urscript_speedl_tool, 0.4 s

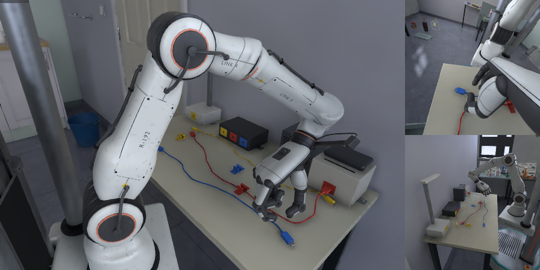R 208 493 465, 9 95 -29, -95 -1 -30, 12, tips 25 43 155, 25 91 156, 9 61 105, -14 57 94, -31 55 84. Base. Camera 530, 1 48 88, 100 -2 0

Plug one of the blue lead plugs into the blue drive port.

speedl(in_tool([0.012, -0.001, 0.020, 0.02, 0.00, -0.06]), a=5)
rq_move(233)
set_thumb([0.000, 0.000, 0.000])
set_index([0.000, 0.000, 0.000])
set_middle([0.000, 0.000, 0.000])
set_ring([0.000, 0.000, 0.000])
set_little([0.000, 0.000, 0.000])
set_base([0.000, 0.000, 0.000])
